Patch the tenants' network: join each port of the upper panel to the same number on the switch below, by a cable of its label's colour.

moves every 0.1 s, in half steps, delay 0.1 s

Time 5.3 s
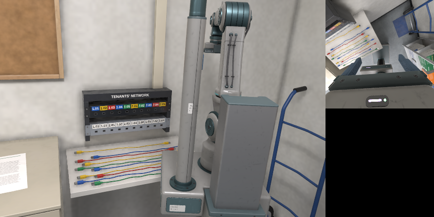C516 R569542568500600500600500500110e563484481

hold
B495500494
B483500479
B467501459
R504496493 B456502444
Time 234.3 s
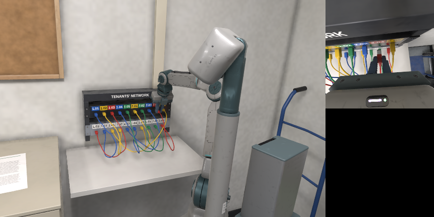C516 R502607588485591540593499537013e564552495

R490504522
R494502514
R494498510502500499500
R496498509
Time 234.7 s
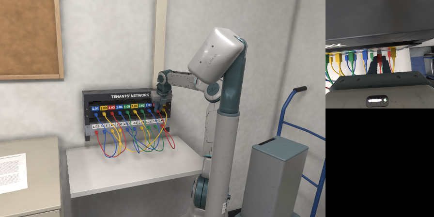C516 R501607592484591539593501537013e563555499

R498500507
hold
hold
R496500509502500501500
R494500516
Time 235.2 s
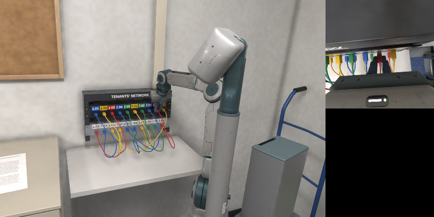C516 R500607593484591539593500537012e562556500

R493500519502500501500
R493500519
R493500521505500503500
R493500519
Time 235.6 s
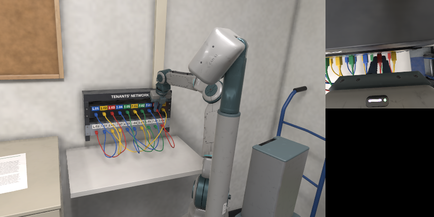C516 R500607594484591539593500537012e561557501

R494500516
hold
hold
R498500507
R502500499502502501500
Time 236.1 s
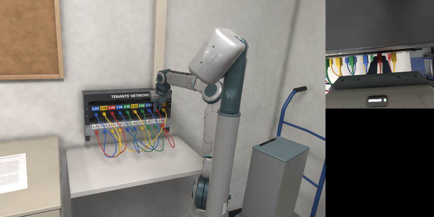C516 R500607595484591539593500538012e561557502

R501500498
R501500498
hold
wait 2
R500500500500500500510
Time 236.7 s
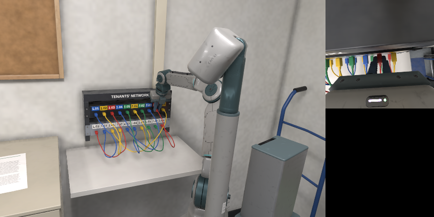C516 R500607595484590540593500537012e561556500

R500500500500500500509
hold
hold
R501496498
R506482490
